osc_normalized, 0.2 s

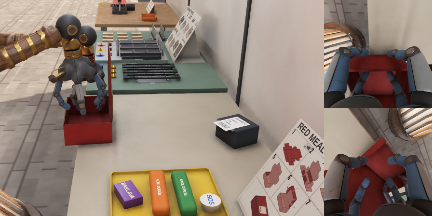R 496 -77 147, 9 10 -99, -11 99 9, 84, tips 0 -52 179, 51 0 179, 0 52 179, -52 0 179. L 514 131 57, 0 0 -100, 71 71 0, 86, tips 0 49 179, 51 0 179, 0 -56 179, -55 0 179. Base. Camera 584 -1379 705, 14 90 -41, 99 -14 3

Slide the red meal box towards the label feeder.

[-0.007, 0.005, -0.001, -0.092, 0.026, -0.121, 0.14, 0.000, 0.000, 0.000, 0.000, 0.000, 0.000, 0.000, 0.000, 0.000, 0.000, 0.000, 0.000, 0.000, 0.000, 0.000, 0.000, 0.000, 0.000, 0.21, 0.000, -0.020, 0.000, -0.016, 0.000, 0.000, 0.000, 0.018, 0.000, 0.000, 0.000, 0.000, 0.000, 0.000, 0.000]
